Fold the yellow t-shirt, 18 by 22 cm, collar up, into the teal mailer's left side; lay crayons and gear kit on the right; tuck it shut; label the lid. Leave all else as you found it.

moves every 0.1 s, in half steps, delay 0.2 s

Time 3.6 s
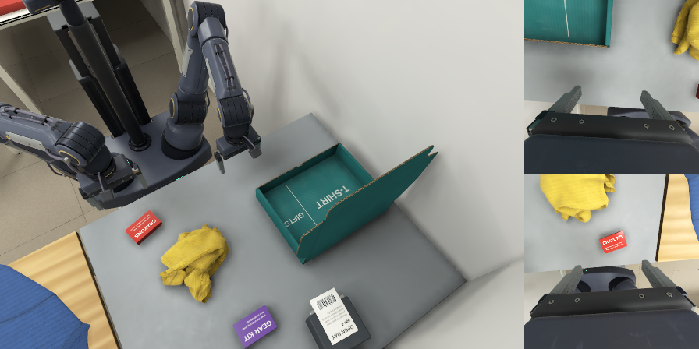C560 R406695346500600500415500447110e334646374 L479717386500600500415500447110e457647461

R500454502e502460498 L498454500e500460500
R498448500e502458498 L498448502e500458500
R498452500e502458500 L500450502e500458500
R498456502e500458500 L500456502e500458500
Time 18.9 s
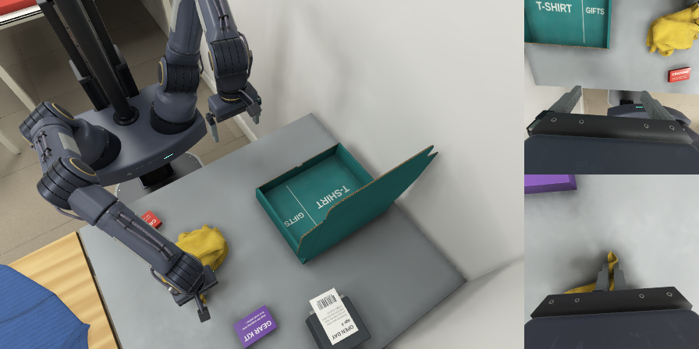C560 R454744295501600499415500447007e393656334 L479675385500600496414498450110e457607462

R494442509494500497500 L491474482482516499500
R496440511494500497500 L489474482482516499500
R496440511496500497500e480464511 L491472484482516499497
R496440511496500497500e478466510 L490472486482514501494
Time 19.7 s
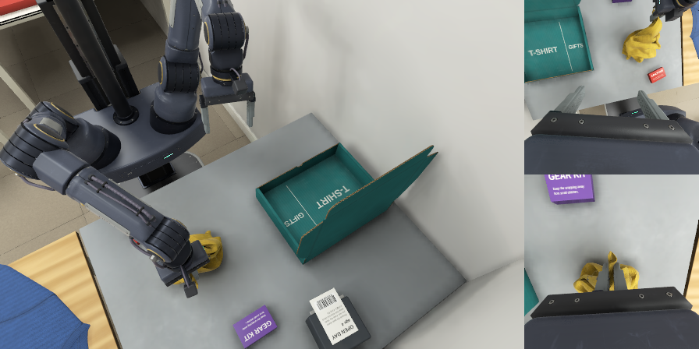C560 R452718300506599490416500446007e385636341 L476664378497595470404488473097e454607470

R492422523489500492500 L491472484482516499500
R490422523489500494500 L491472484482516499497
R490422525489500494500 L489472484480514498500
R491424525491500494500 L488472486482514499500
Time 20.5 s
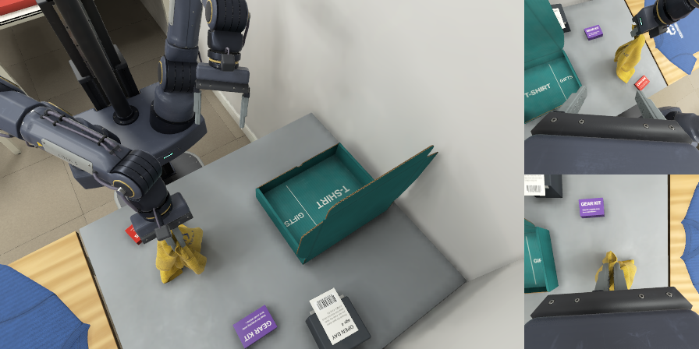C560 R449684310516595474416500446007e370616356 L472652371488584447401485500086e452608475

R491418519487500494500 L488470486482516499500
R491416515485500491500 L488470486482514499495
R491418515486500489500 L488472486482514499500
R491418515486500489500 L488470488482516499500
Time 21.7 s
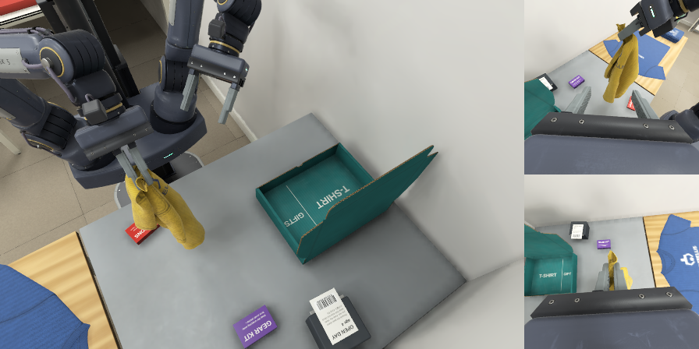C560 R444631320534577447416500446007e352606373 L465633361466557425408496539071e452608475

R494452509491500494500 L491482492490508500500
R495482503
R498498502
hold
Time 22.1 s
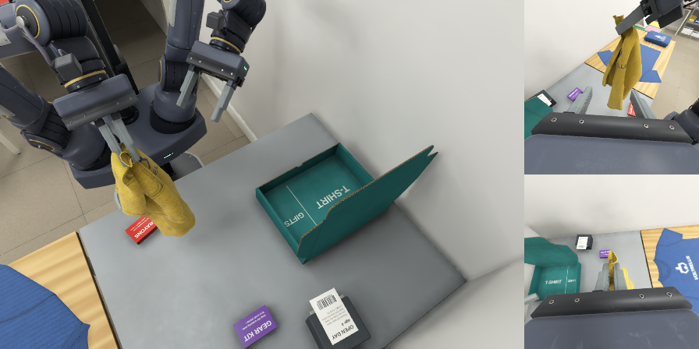C560 R443618322538571440416500446007e349605375 L464628358460550423411500546070e453608473

hold
hold
L495498503
L495498503500502500500
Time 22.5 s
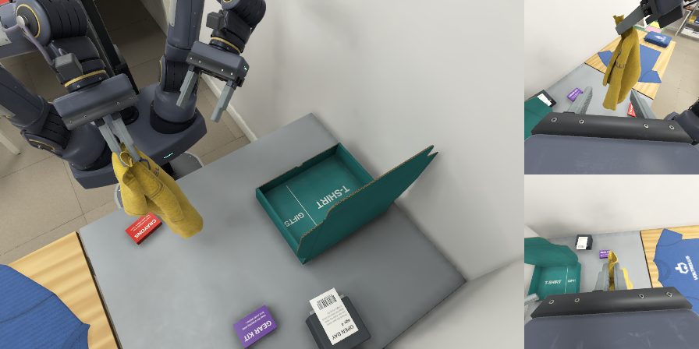C560 R443618322538571440416500446007e349605375 L464628358460550423411500546070e453608473

L495498503
hold
hold
hold
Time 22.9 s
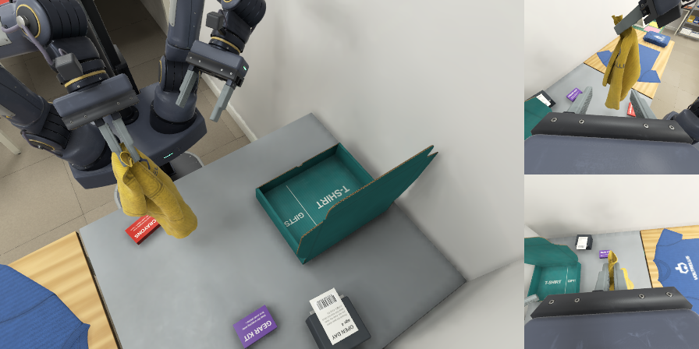C560 R443618322538571440416500446007e349605375 L463628359459550424412500547070e453608473

hold
hold
hold
hold
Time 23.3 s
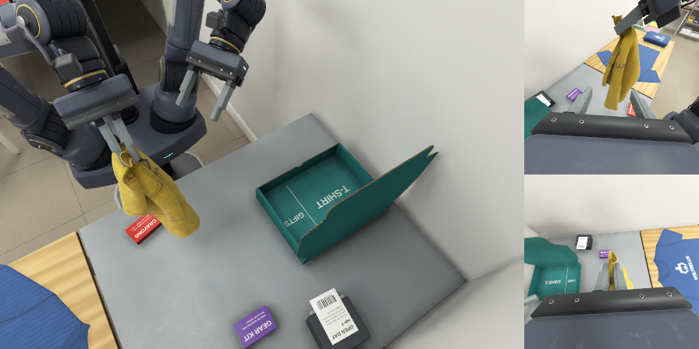C560 R443618322538571440416500446007e349605375 L463628359459550424412500547070e453608473

hold
hold
hold
hold
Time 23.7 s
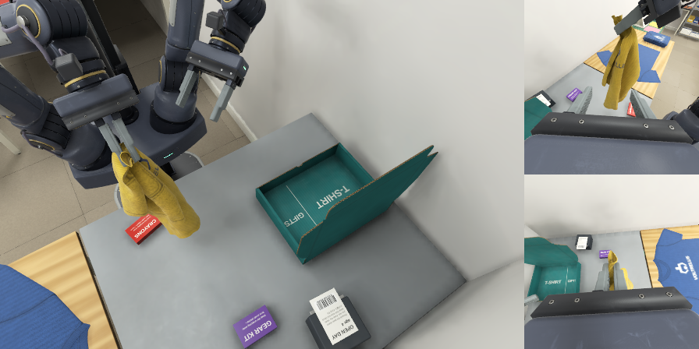C560 R443618322538571440416500446007e349605375 L463628359459550424412500547070e453608473

hold
hold
hold
hold
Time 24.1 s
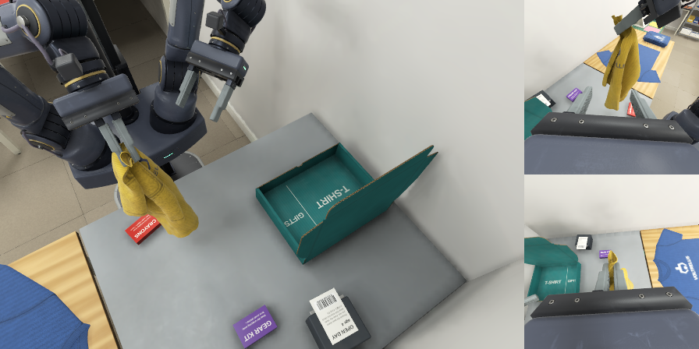C560 R443618322538571440416500446007e349605375 L463628359459550424412500547070e453608473

hold
hold
hold
hold
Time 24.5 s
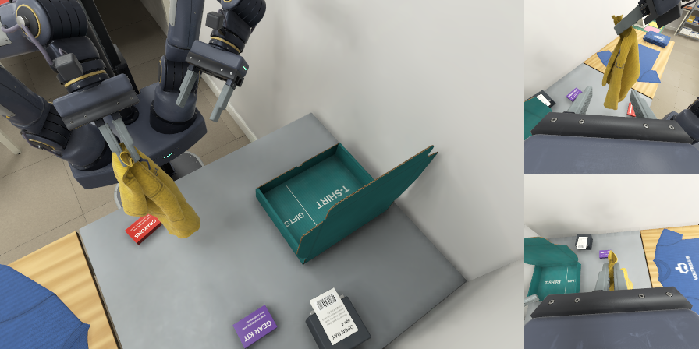C560 R443618322538571440416500446007e349605375 L463628359459550424412500547070e453608473

hold
hold
hold
R502500500500486498500 L482536501509502494503
R505502497498472498500 L464574500519504487505
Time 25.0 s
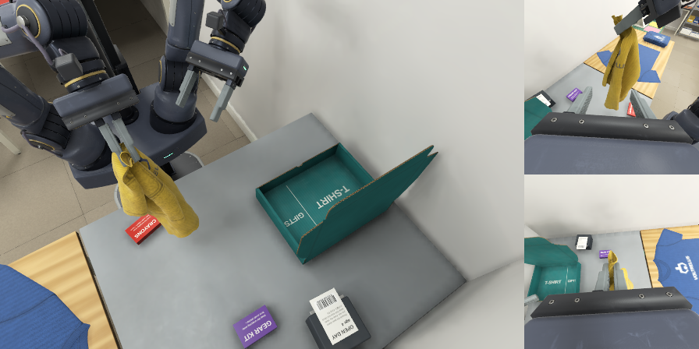C560 R443618322538571440416500446007e349605375 L463628359459550424412500547070e453608473

R503504494498468498500 L456588498523506486500
R504504499500466498500 L455590500523508486507
R504502499500466498500 L457588500523508486500
R504502501501466496500 L457588500523506484500
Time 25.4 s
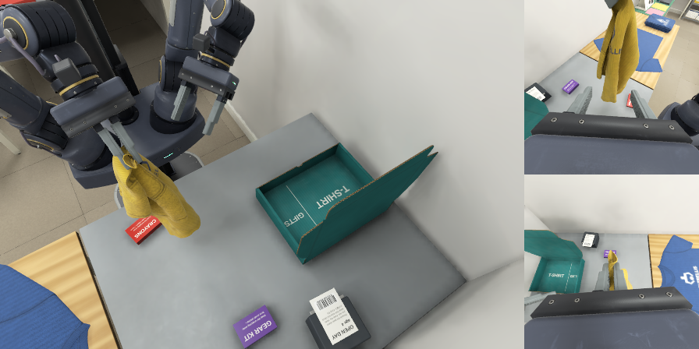C560 R444619322548570447425500434007e345605374 L457641358461561431413501549075e453608472

R504504501500466498500 L457588500523506484500
R504504501498466498500 L459586503521506485505
R504504499498464498500 L459588503523508486500
R504504501500466498500 L459584501523508486500
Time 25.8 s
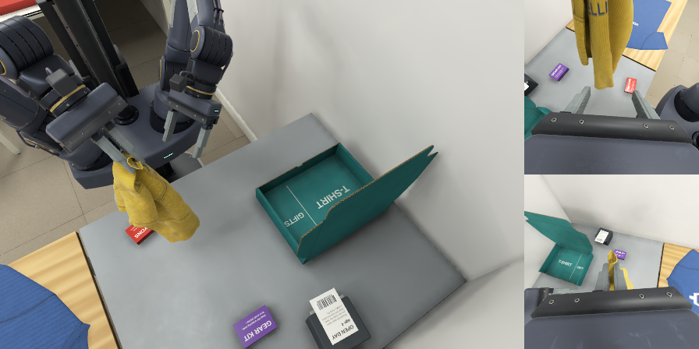C560 R445620321560569461444502417007e341606372 L449661358466576444416502554077e455607467

R502504498500466498500 L459586501523506486500
R502504500498466498500 L461584501521506485503
R502502500498466498500 L458580497519506485500
R504502503500466498500 L455574492519506487500
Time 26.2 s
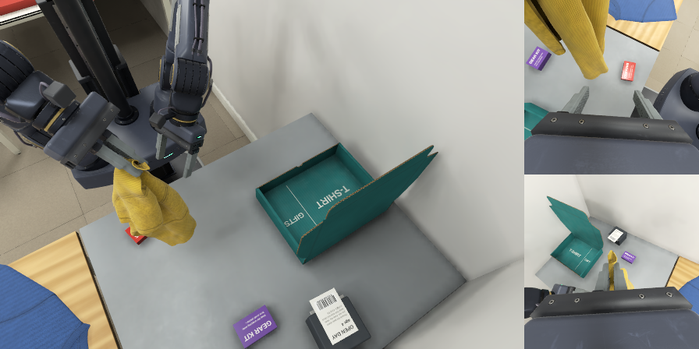C560 R446621321570568478468502405007e340607369 L440680358472587460419501559082e456606456

R502504500500466498500 L452570485519504487500
R502506500498466498500 L453564481514504488500e470506415
R502504502499466496500 L451562479512504488500
R500504502501466496500 L449562479514504488500
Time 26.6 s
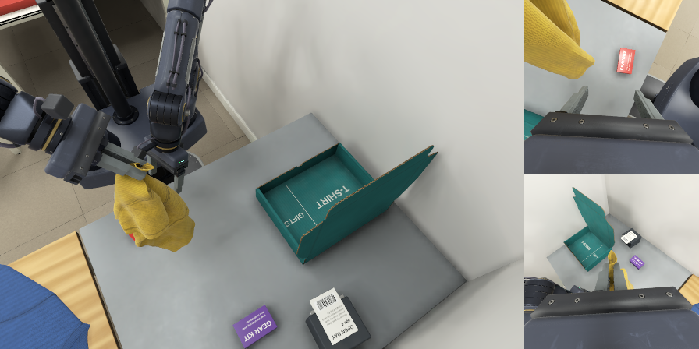C560 R447622320574567496493502400007e342609363 L430697356480595475422500562085e455606439

R500504500500466498500 L449562479514502488500
R502504500498466498500 L451562479512504488500
R502504502498468498500 L451560479512504488500
R500504502500466498500 L451560479514504488500
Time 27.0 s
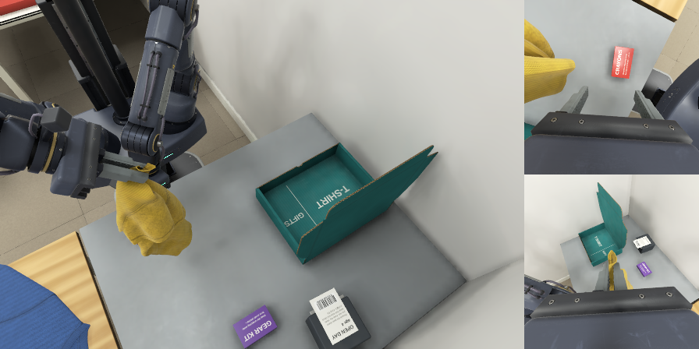C560 R447623320574565515519502402007e346612356 L419711351488598486423500564085e446609420

R500504502500466500500 L451562479514504488500
R502504502498468500500 L455558480512502490500
R501502504498480498500 L472534489507502493500
L490510498
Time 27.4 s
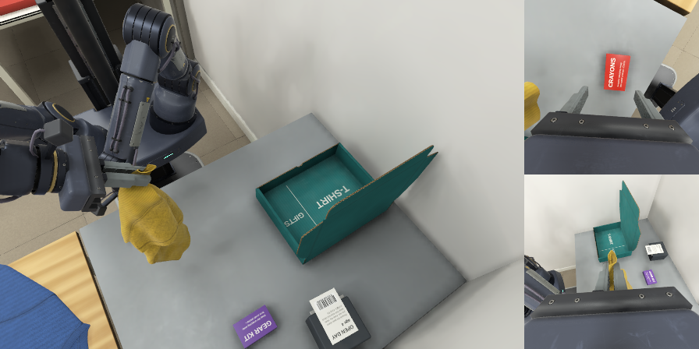C560 R447625320569564533543501410007e353618348 L409725346497600497425500567085e434616403

R499496506500500500500
hold
hold
R502500502
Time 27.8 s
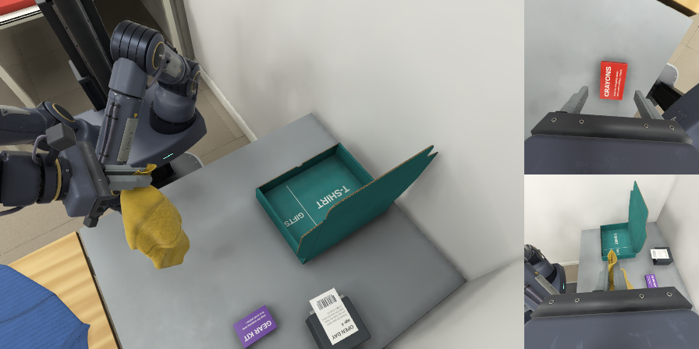C560 R447625320566564539551500414007e356620345 L405730344500600500426500567085e430620398

L502498502
R503500505 L504498503
hold
hold
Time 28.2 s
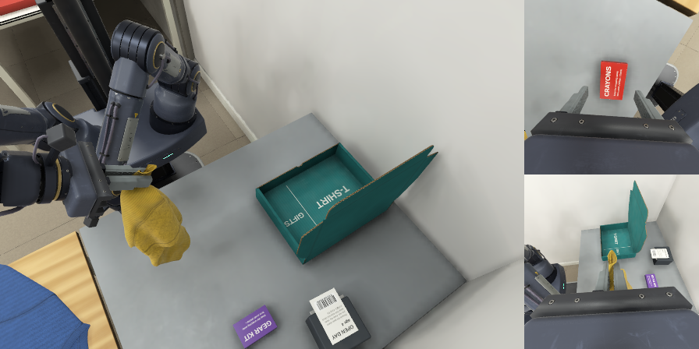C560 R448625320566564539550500414007e357620345 L405730344500600500426500567085e430620398

hold
hold
hold
hold
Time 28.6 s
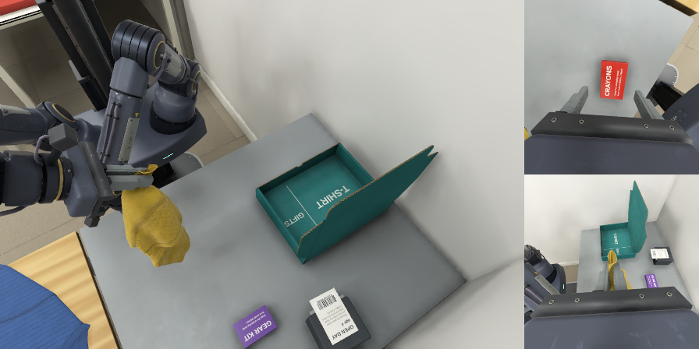C560 R448625320566564539550500414007e357620345 L406730344500600500426500567085e430620398

hold
hold
hold
hold
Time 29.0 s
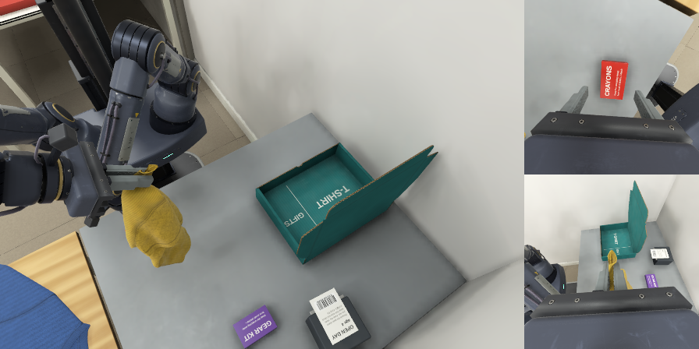C560 R448625320566564539550500414007e357620345 L406730344500600500426500567085e430620398

hold
hold
hold
hold
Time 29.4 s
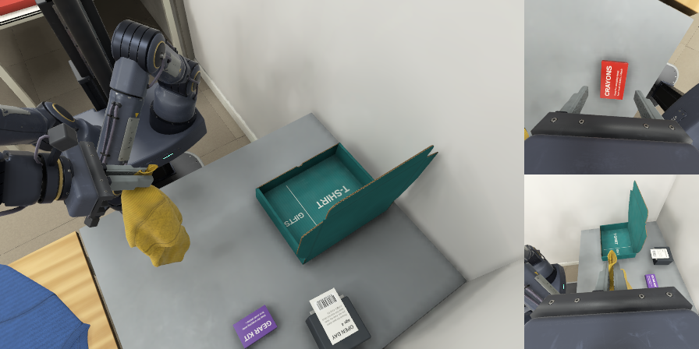C560 R448625320566564539550500414007e357620345 L406730344500600500426500567085e430620398

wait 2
L500520502500500500497
L500542502
L500552502
L500552502
L498550502498500500495
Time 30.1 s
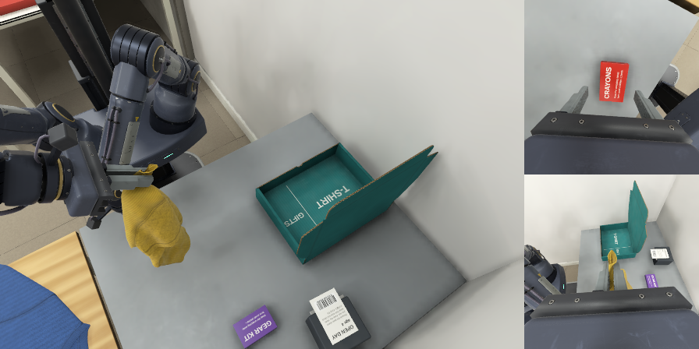C560 R448625320566564539550500414007e357620345 L405734344500600501426500567085e429622396

L497548504
L499528504
L502508502
hold
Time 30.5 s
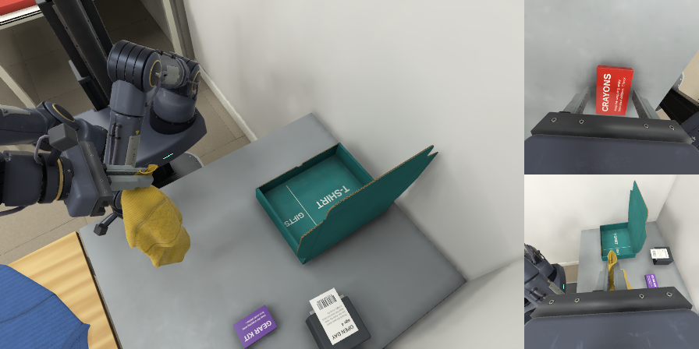C560 R448625320566564539550500414007e357620345 L405745344501600500426500567079e427627390

L500498502
L500498502500500500496
hold
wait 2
L500498502500500502496
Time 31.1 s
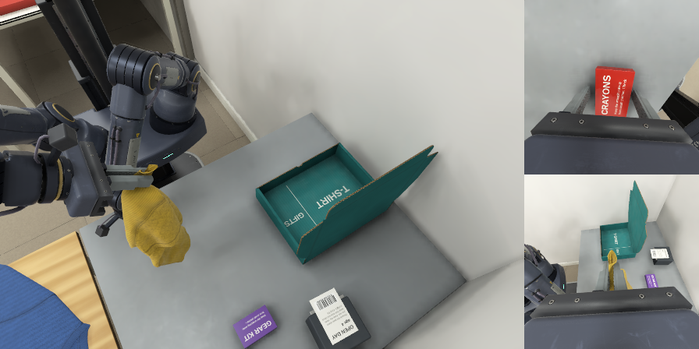C560 R448625320566564539550500414007e357620345 L405747344501600500426500567078e427628390

hold
L500500502500500500496
hold
L502498502500500500496
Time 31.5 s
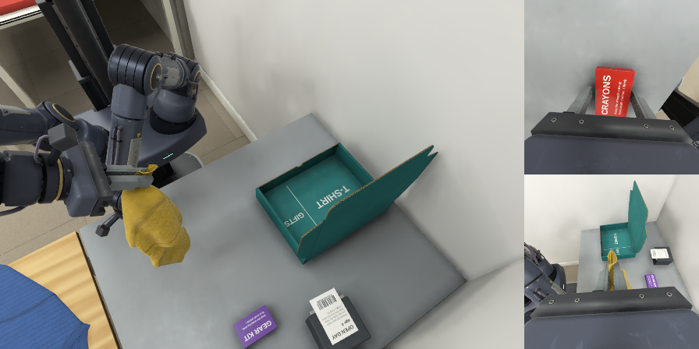C560 R448625320566564539550500414007e357620345 L405747344500600500426500567067e427628390

L502498502
L500498502500500500496
hold
L500498502498500500496
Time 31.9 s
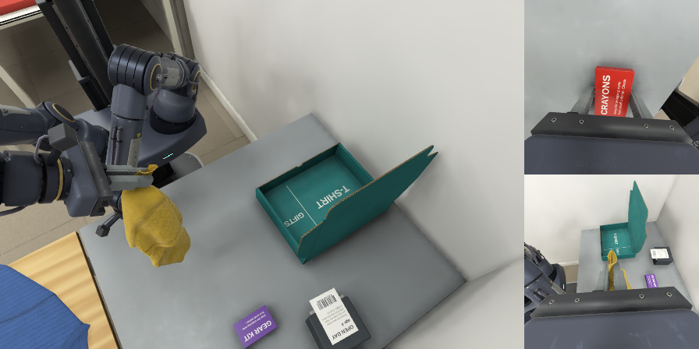C560 R448625320566564539550500414007e357620345 L405747344500600500426500567060e427628390

hold
L502500502500500500496
hold
hold
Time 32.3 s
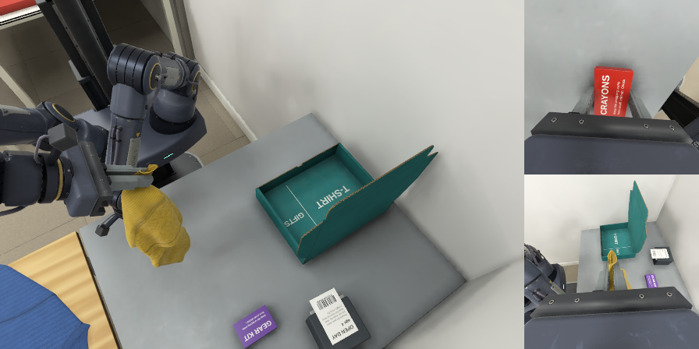C560 R448625320566564539550500414007e357620345 L405747344500600500426500567060e427628390

L507478507
L512458512
L514450515
L519452518500498500500
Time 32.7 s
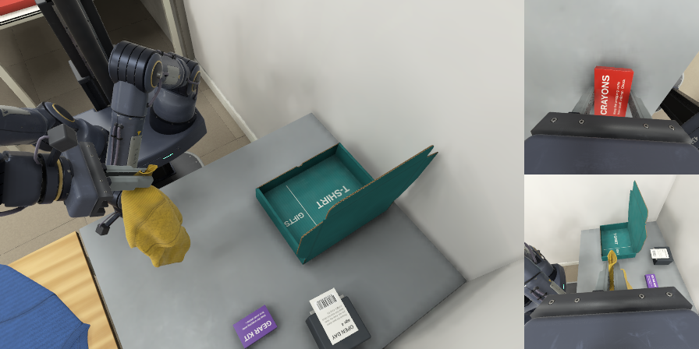C560 R448625320566564539550500414007e357620345 L406744345500600500426500567059e428627391

L541468530500488500505
L563482544500478500500
L574488552500472500500
L576490550500472500500
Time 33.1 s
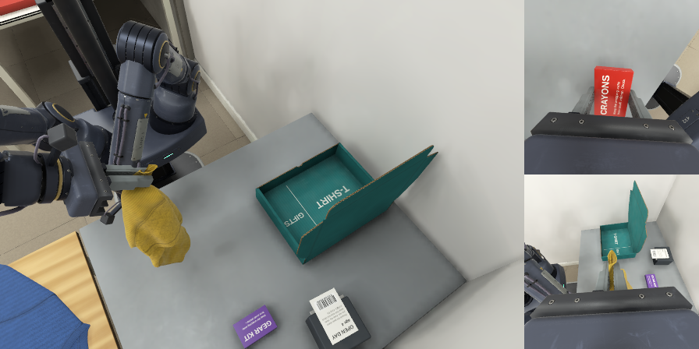C560 R448625320566564539550500414007e357620345 L413736350500600500422500563059e432620398

L576490550500472500500
L574490550500472498500
L574488552500472498500
L576488552500472500500
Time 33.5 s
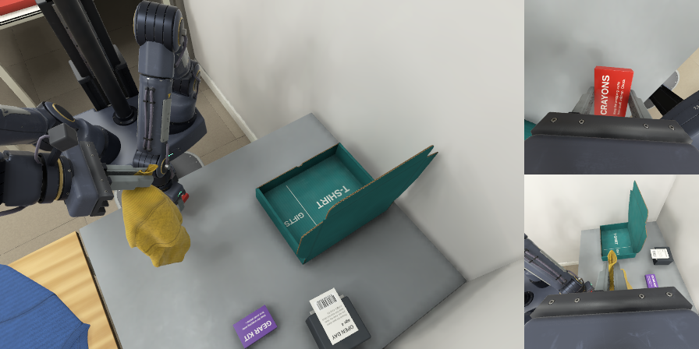C560 R448625320566564539550500414007e357620345 L429734361500600499411500545059e441614408

L576490552500472500500
L574490550502472500500
L574488550502472500500
L576490550500472498500
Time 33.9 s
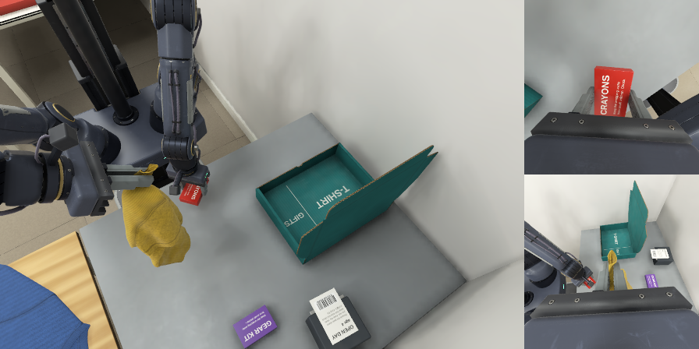C560 R448625320566564539550500414007e357620345 L446732371500600499403500525059e448611418

L574498550500472498500e516494533
L575504548500472500500
L575508548500472500500
L574508550500470498500
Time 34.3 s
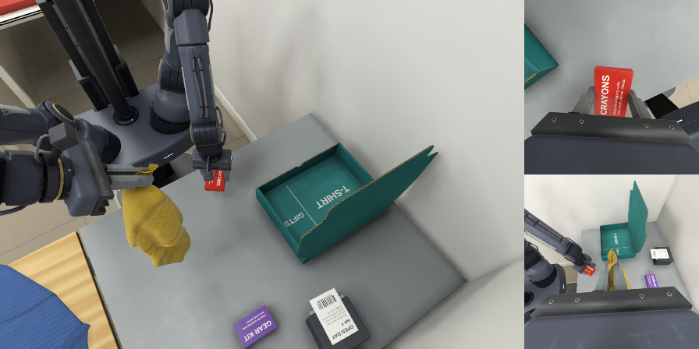C560 R448625320566564539550500414007e357620345 L462731382500600500400500504059e454609427

L572508550500472498500
L574508550500472500500
L575508548500470500500
L577508548500470498500
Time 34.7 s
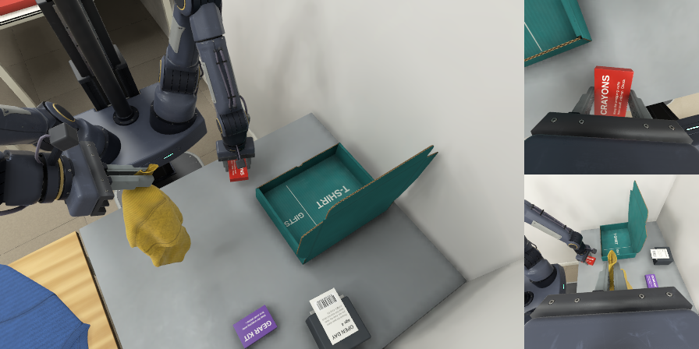C560 R448625320566564539550500414007e357620345 L479733393500600500402500482059e459609432

L575508548500472498500
L574508550500472500500
L574508550500470500500
L571510545500472500500
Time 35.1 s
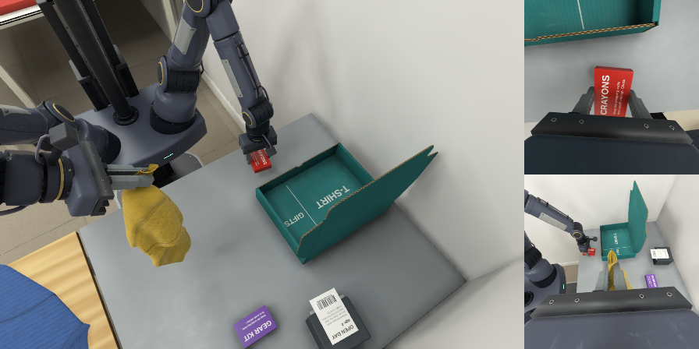C560 R448625320566564538550500414007e357620345 L496735403500600500408500461059e465611435

L549518531500484498500
L525528517
L512530510
L511530508500500500500
